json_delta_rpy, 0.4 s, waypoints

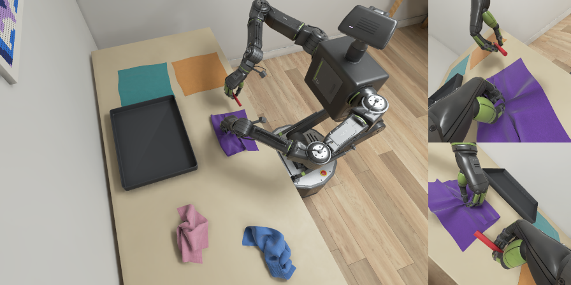R 473 -166 845, -1 1 -100, 98 20 -1, 10, tips 15 33 124, 21 59 126, 4 57 125, -13 55 122, -27 55 109. L 545 4 794, 0 -4 -100, -5 100 -4, 0, tips 16 -44 121, 21 -58 124, 4 -59 124, -12 -57 122, -28 -59 109. Base. Camera 861 637 1835, -17 -49 -85, -95 32 0

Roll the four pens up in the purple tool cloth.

{"right": {"rotation": {"roll": -0.1, "pitch": 0.0, "yaw": -0.4}, "grip": 0.00, "thumb": {"thumb_x": -1.5, "thumb_y": 9.4, "thumb_z": -3.1}, "index": {"index_x": -0.2, "index_y": -4.9, "index_z": -1.9}, "middle": {"middle_x": -0.4, "middle_y": -2.9, "middle_z": -1.4}, "ring": {"ring_x": 0.6, "ring_y": -2.2, "ring_z": -0.6}, "little": {"little_x": 0.0, "little_y": 0.3, "little_z": 0.0}}, "left": {"position": {"x": -0.2, "y": 0.1, "z": -0.9}, "rotation": {"roll": 0.1, "pitch": 0.0, "yaw": 0.0}, "thumb": {"thumb_x": 1.0, "thumb_y": -7.0, "thumb_z": -3.0}, "index": {"index_x": -1.0, "index_y": 6.0, "index_z": -2.1}, "middle": {"middle_x": -0.3, "middle_y": 2.9, "middle_z": -1.0}, "ring": {"ring_x": 0.0, "ring_y": 2.8, "ring_z": 0.2}, "little": {"little_x": 0.0, "little_y": 2.7, "little_z": 0.0}}, "base": {"forward": 0.0, "left": 0.3, "turn_left": 0.0}}
